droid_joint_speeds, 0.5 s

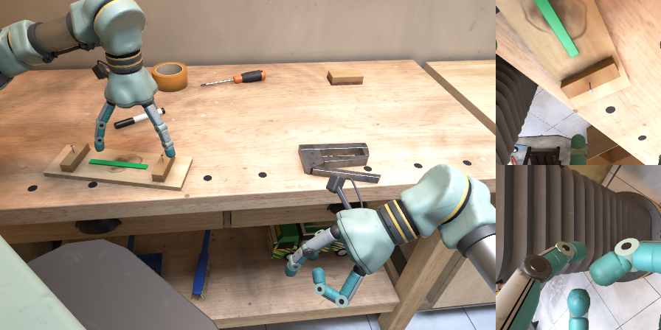R joints 73 41 -74 96 -81 105 -113, 383 -94 52, -58 58 -57, 40 -41 -82, 10, tips 0 0 147, 17 9 109, -17 10 108. L joints 85 59 -66 117 -137 138 37, 423 307 95, 1 0 -100, 85 53 1, 142, tips 0 82 146, 71 -41 146, -70 -41 147. Torso joints 301. Camera 84 -230 527, 60 47 -64, 63 -78 2

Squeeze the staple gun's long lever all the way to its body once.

[-0.01, 0.00, 0.00, 0.01, 0.00, 0.00, 0.00, 0.93, 0.000, 0.000, 0.000, 0.000, 0.000, 0.000, 0.000, 0.000, 0.000, 0.16, -0.61, -0.19, -0.53, -0.05, -0.12, 0.21, 0.00, 0.000, 0.000, 0.000, 0.000, 0.000, 0.000, 0.000, 0.000, 0.000, 0.002]
